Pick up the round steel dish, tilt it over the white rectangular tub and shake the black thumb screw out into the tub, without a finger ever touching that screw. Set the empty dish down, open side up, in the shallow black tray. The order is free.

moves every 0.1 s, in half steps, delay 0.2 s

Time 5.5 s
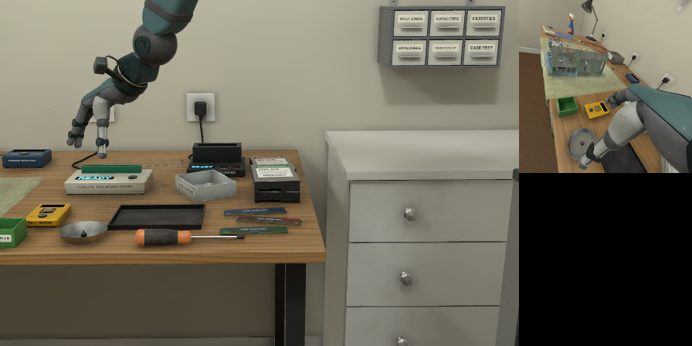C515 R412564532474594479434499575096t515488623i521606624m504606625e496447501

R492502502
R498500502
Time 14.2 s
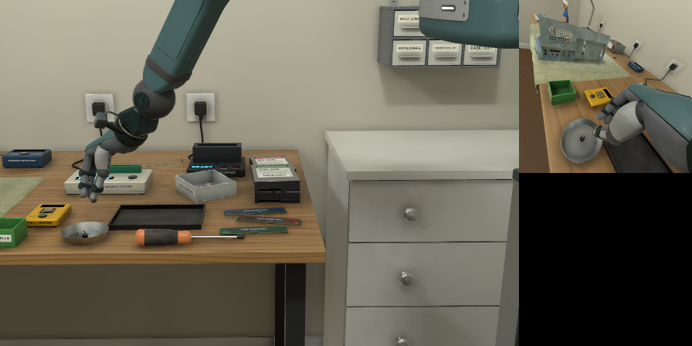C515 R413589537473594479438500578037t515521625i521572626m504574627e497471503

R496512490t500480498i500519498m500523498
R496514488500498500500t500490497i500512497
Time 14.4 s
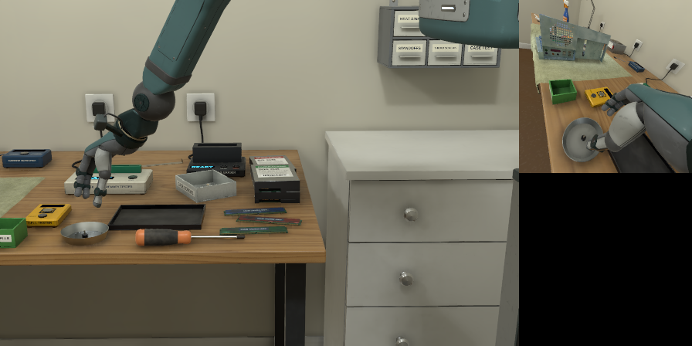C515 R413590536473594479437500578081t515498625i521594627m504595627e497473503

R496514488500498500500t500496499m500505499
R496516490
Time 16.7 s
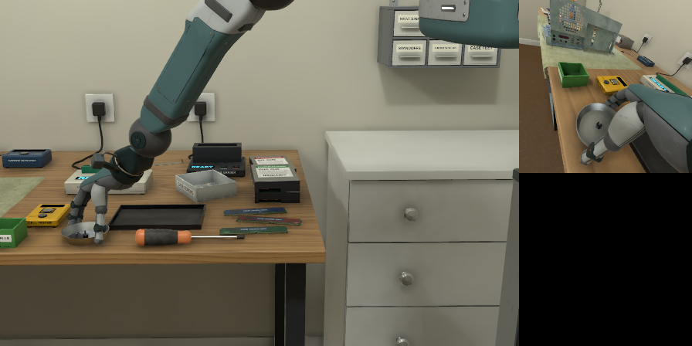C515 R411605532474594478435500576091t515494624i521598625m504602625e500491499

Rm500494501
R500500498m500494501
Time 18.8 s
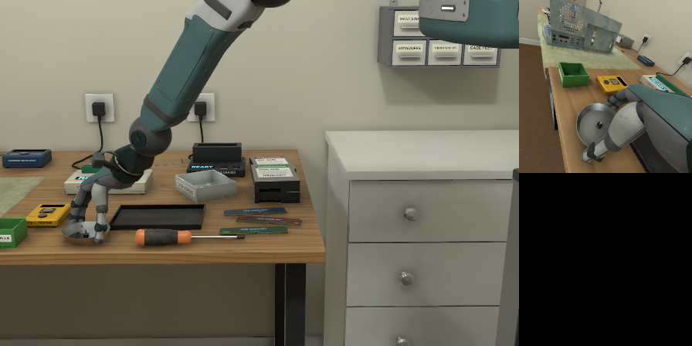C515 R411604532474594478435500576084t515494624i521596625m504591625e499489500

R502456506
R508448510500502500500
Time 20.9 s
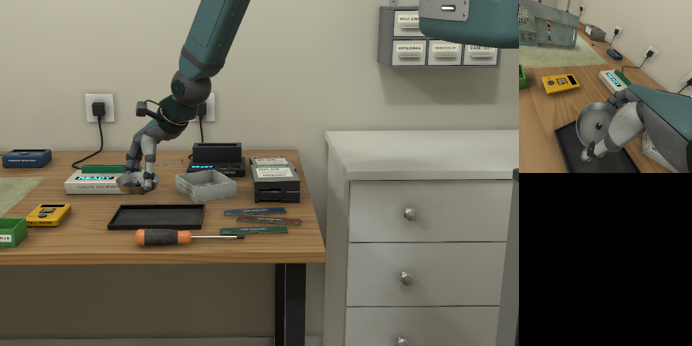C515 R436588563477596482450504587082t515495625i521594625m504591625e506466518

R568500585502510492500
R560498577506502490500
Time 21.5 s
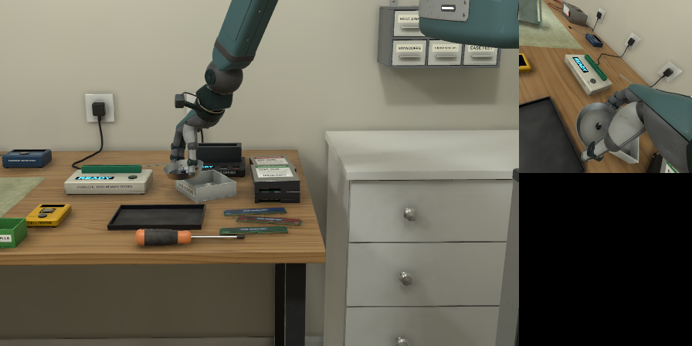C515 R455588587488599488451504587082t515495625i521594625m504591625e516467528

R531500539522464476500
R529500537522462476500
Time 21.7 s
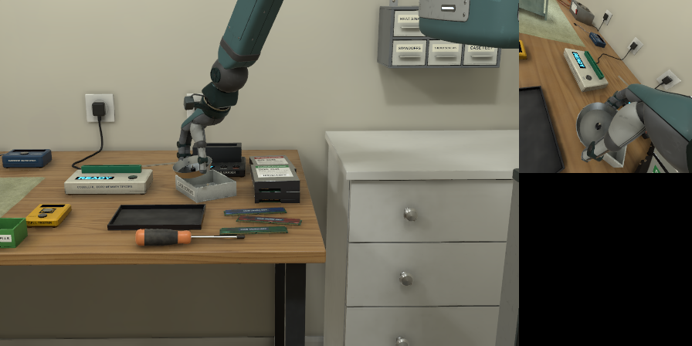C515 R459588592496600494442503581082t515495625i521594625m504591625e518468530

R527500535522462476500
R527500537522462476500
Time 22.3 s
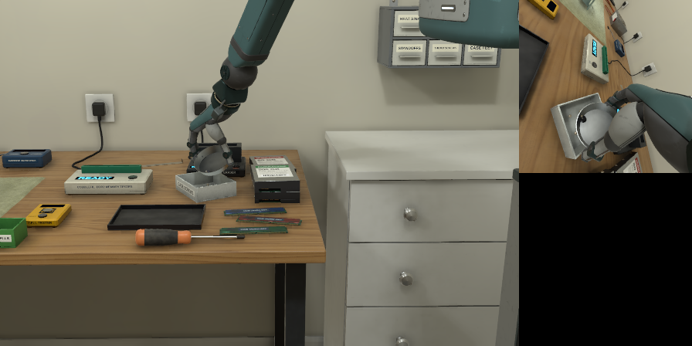C515 R468588603518596520415505553082t515495625i521594625m504591625e522471533

R510500510506490492500
hold
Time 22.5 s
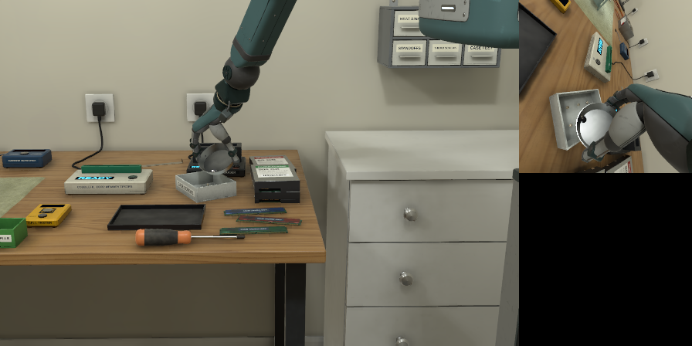C515 R470588605521595525412507547082t514495625i521594625m504591625e522471533

R500498502502498498500
hold
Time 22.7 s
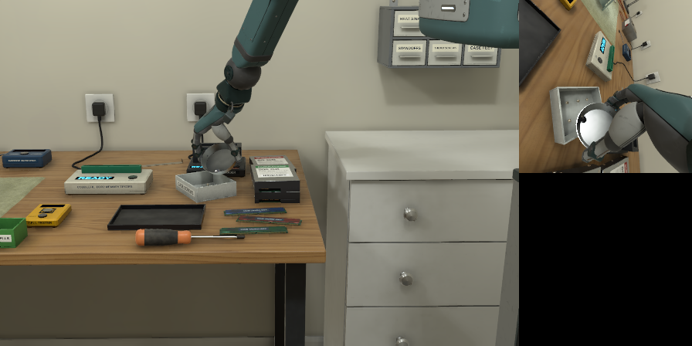C515 R470588606522594527411508545082t514495625i521594625m504591625e523471533

R500500500500500500500
hold
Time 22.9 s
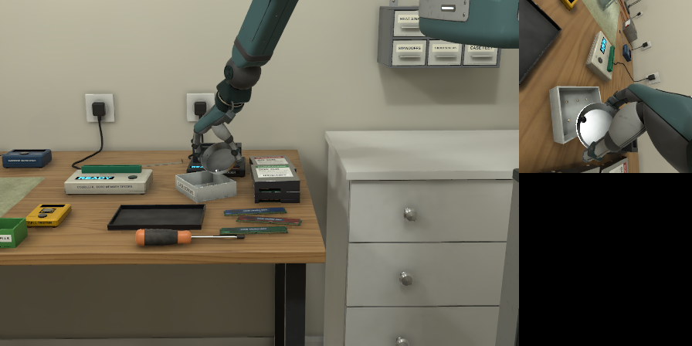C515 R470588606522594527411508545082t514495625i521594625m504591625e523471533

hold
R498502496506494498500t501515502
R498506492512486496500
R494510488522476494500
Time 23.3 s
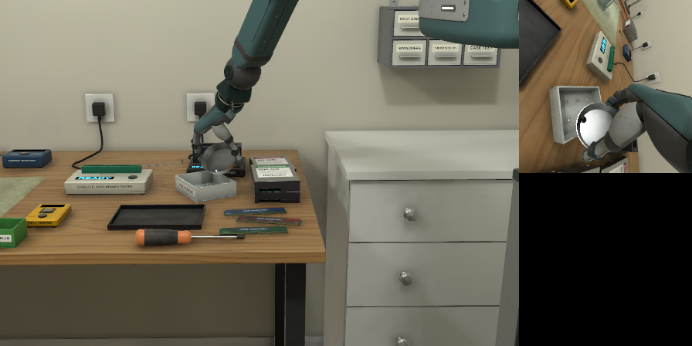C515 R470588606522594527411507545082t514495625i521594625m504591625e522471533

R492516484530466491500
R492520480538462489500
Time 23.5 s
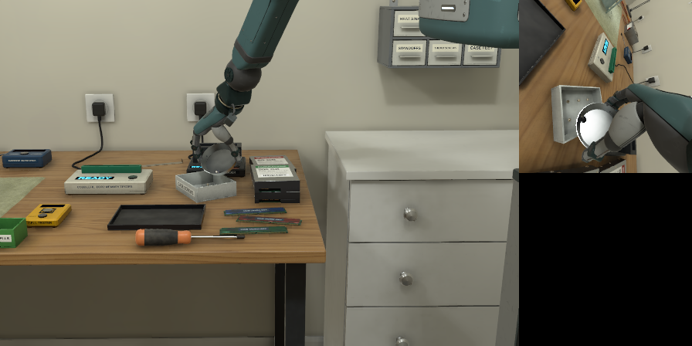C515 R470589605521592534408507539082t515495625i521594625m504591625e522471533

R492522478540462491500
R494522478542466493500
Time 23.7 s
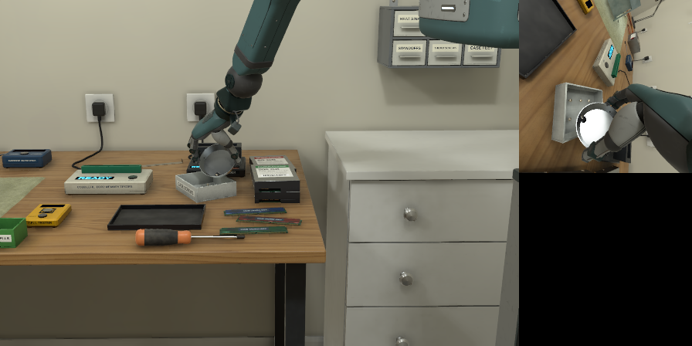C515 R469590604519586547404506528082t515495625i521594625m504591625e521472532

R496522478544470495500
R498518478542476499500
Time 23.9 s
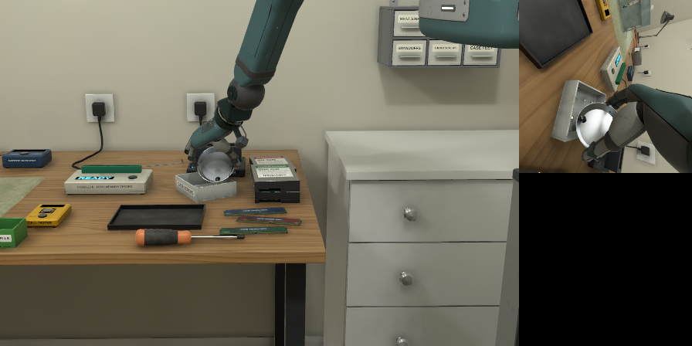C515 R468592602514577562401506515082t515495625i521594625m504591625e520475531

R500514480540482501500
R500510482536486503500
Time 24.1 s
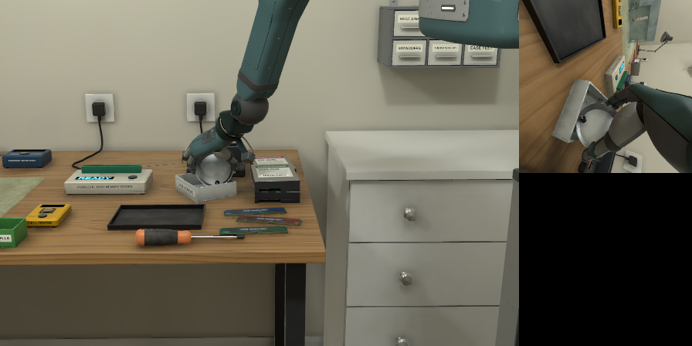C515 R467594601509566574400506506082t515495625i521594625m504591625e519478529

R502508484532488503500
R502506486528490503500
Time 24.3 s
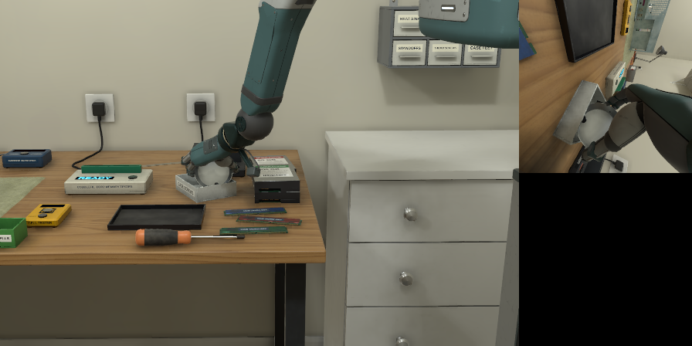C515 R467595599503555583400505501082t515495625i521594625m504591625e519482528

R502504490524492502500
R502502492520494502500
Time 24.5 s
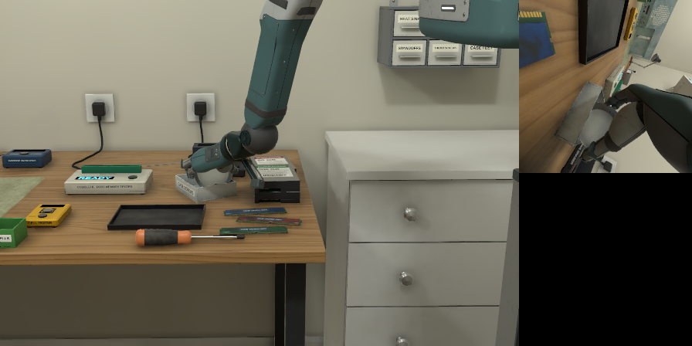C515 R467595598500546589400504497082t515495625i521594625m504591625e519486527

R502500492518496502500
R500498494514498502500
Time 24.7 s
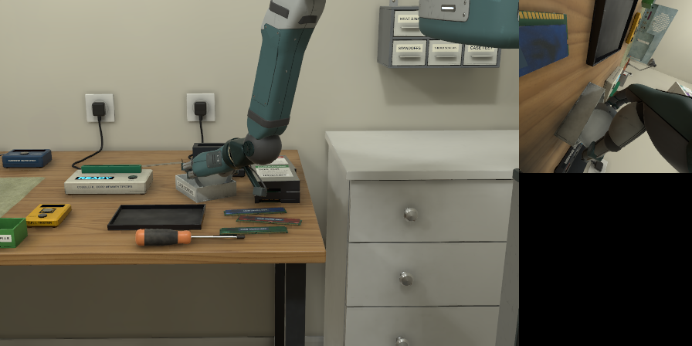C515 R467595597497538592400504495082t515495625i521594625m504591625e519489526

R500498496510498502500
R500492494512498502500
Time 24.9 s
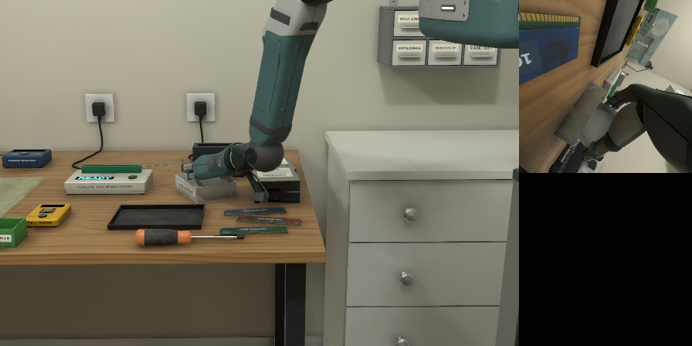C515 R467595596495533594400503494082t515495625i521594625m504591625e519491526

R502488494514498502500
R502488498506500500500
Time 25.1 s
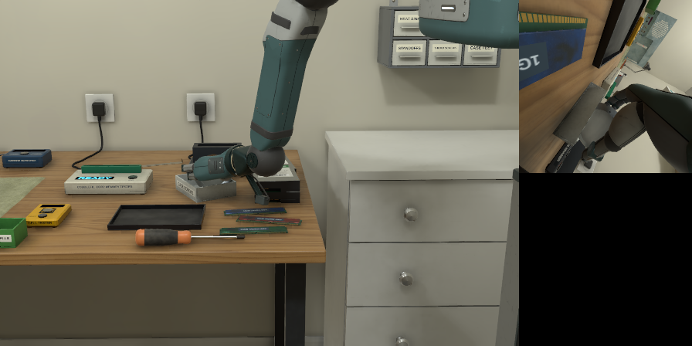C515 R467595596495530595400503494082t515495625i521594625m504591625e519492525

R500494502496500500500
R500494500502500500500
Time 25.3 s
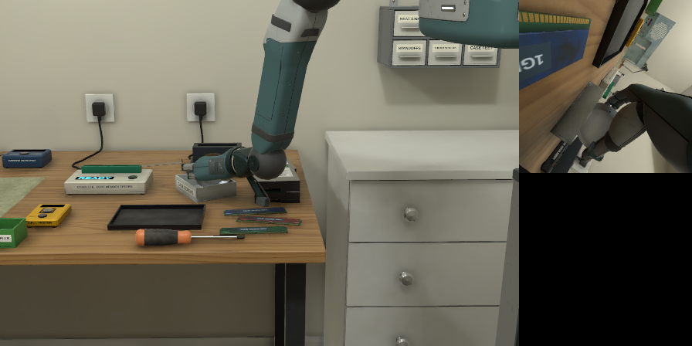C515 R467593595494525597400502493082t515495625i521594625m504591625e519492525

R502492494512498502500
R500492496506500500500
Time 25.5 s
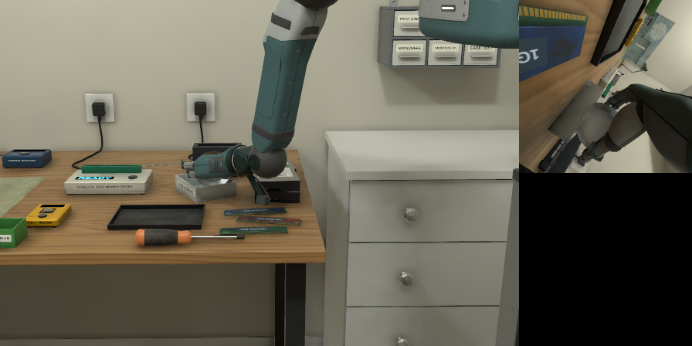C515 R467593596494527596400502493082t515495625i521594625m504591625e519491526

R498494502492502500500
R500496506490502500500
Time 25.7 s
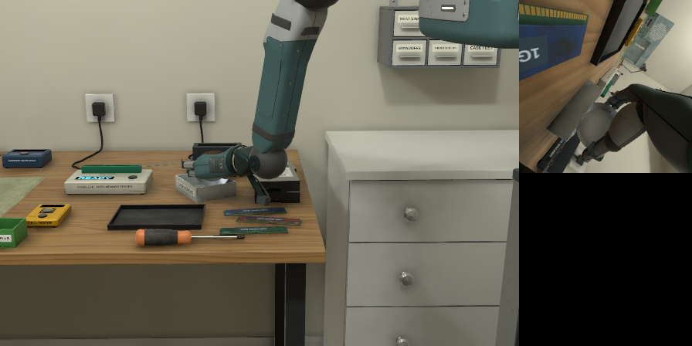C515 R467592595493522597400502492082t515495625i521594625m504591625e519492525

hold
R500500500
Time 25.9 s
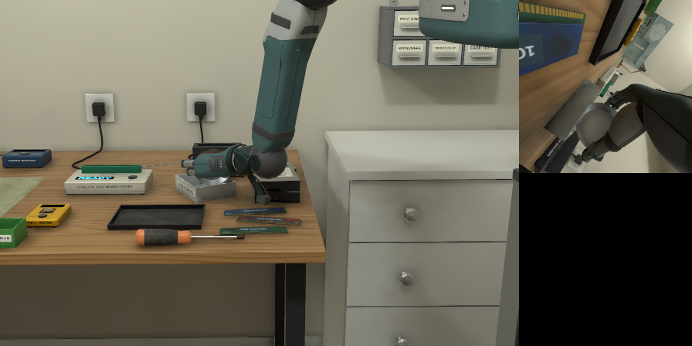C515 R467591595494526596400502493082t515495625i521594625m504591625e519489526

hold
hold
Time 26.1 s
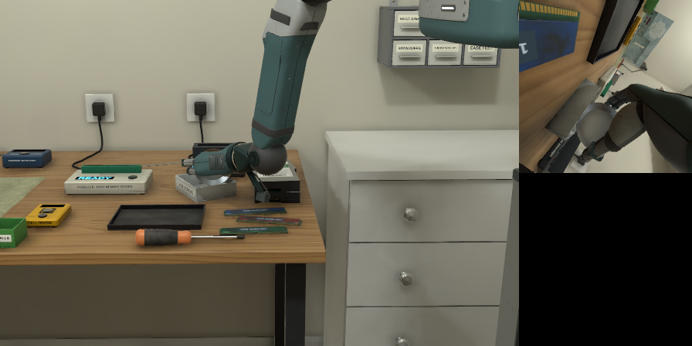C515 R467591595494527596400502493082t515495625i521594625m504591625e519489526

hold
R500494504494502498500
R500486506486502498500
R498474512474506497500
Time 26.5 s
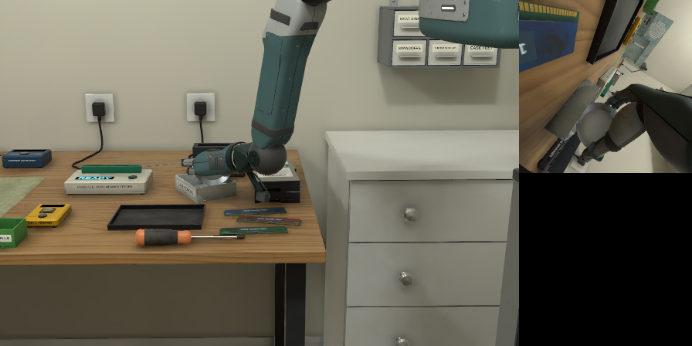C515 R467591596494528596400502493082t515495625i521594625m504591625e519488526

R498468518462510497500
R496466522450516499500
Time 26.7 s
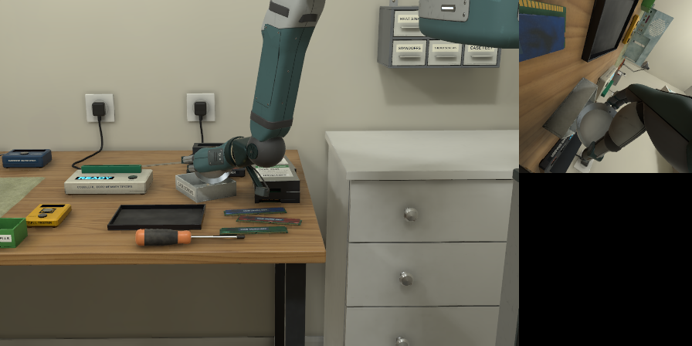C515 R467589597496536593400503495082t515495625i521594625m504591625e518483528

R498472522444522501500
R498480520442526503500
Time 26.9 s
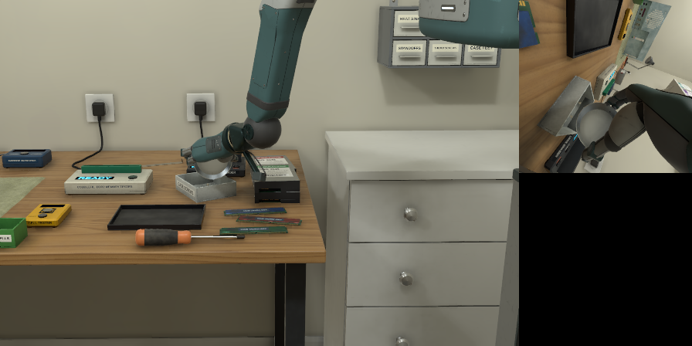C515 R467586598501551586400503500082t515495625i521594625m504591625e518474529

R496490520444532505500
R496496518446536507500
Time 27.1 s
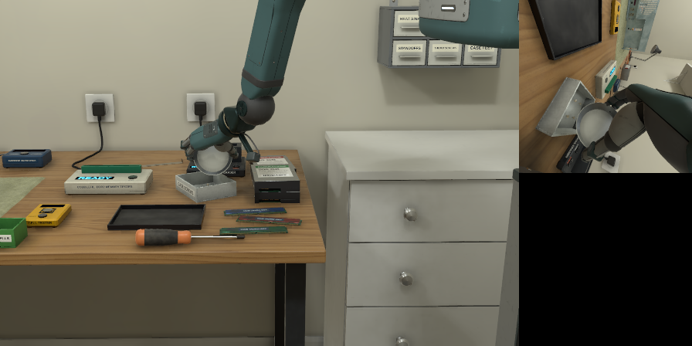C515 R467585600508568573400503509082t515495625i521594625m504591625e518468530

R496498518448538507500
R494500516452542509500
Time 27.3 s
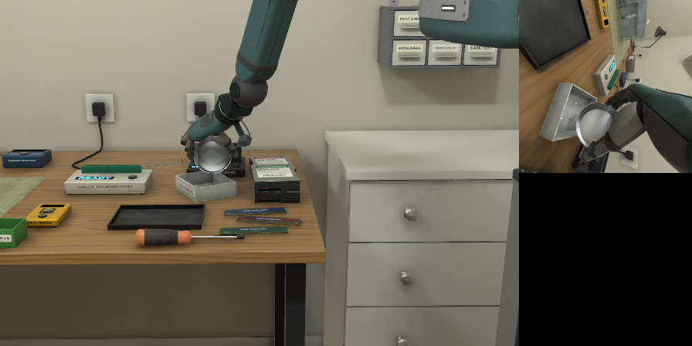C515 R467585602514581557402503521082t515495625i521594625m504591625e519466531

R492502512458544513500
R490502508464548519500
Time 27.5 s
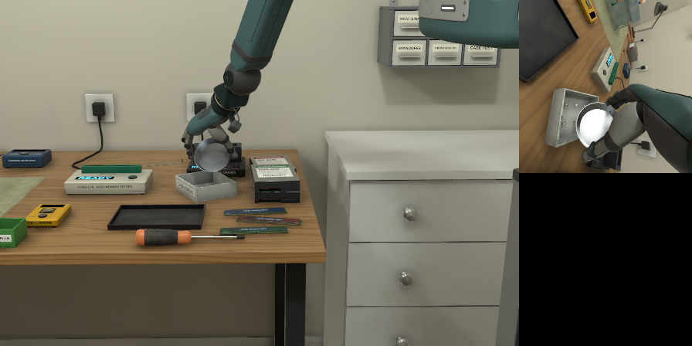C515 R466585603519590539406505535082t515495625i521594625m504591625e520467532

R488502506470550523500
R488500506471552525500
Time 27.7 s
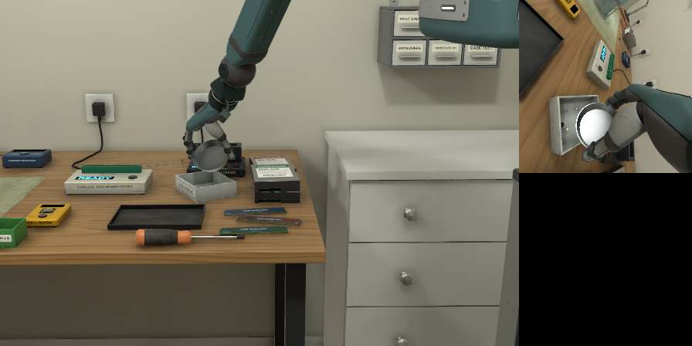C515 R465586603518596523413505549082t515495625i521594625m504591625e521470532

R488502506473552527500
R488502506473554527500
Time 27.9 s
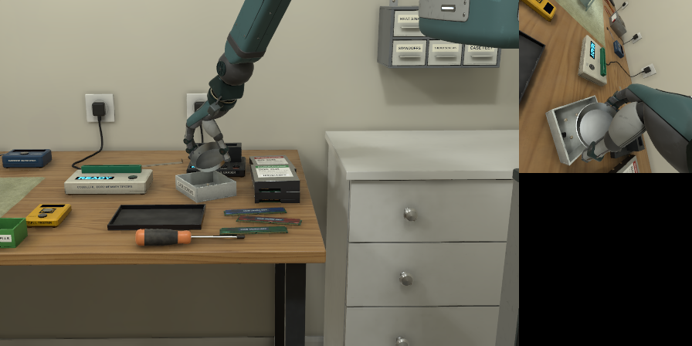C515 R464586603512599510423503564082t515495625i521594625m504591625e521472532

R490502504473552525500
R490502504478548524500
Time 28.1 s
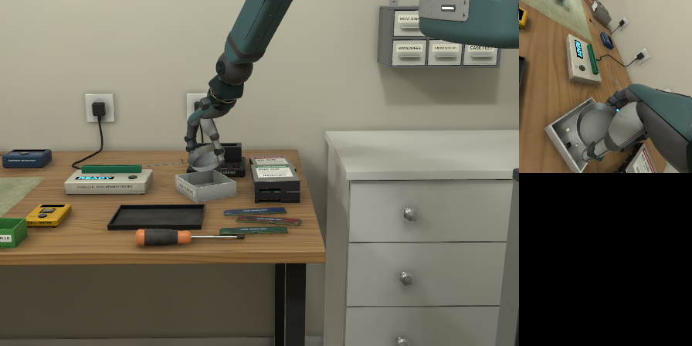C515 R462586603503600499437503578082t515495625i521594625m504591625e522474532

R492502504482540520500
R496502502486530514500
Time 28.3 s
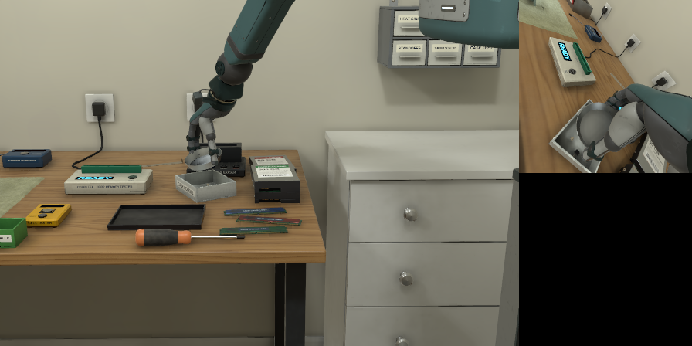C515 R461587603494599490452506587082t515495625i521594625m504591625e522475532

R498500500492520510500
R498500500
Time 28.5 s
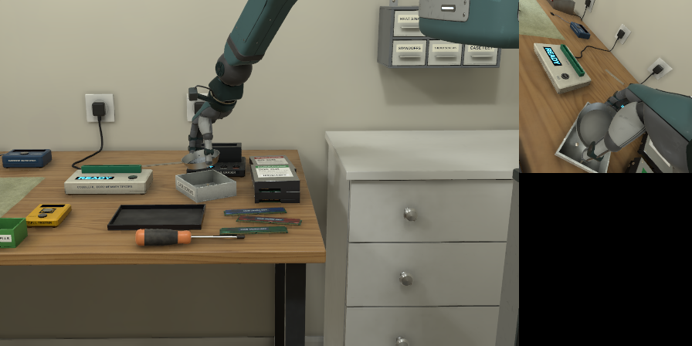C515 R460587604487598486462508592082t515495625i521594625m504591625e522477532

hold
R500500500500500500500
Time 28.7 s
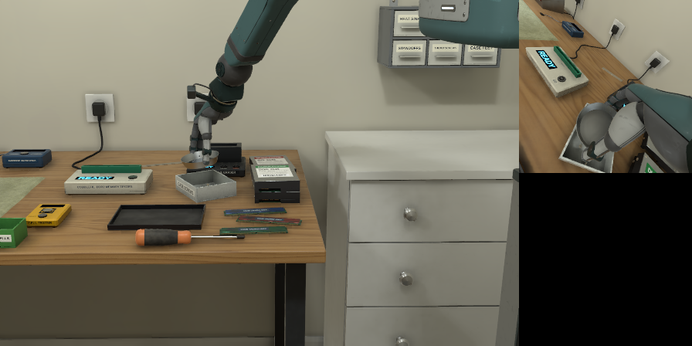C515 R459587603484598485465509593082t515495625i521594625m504591625e522476532

hold
hold
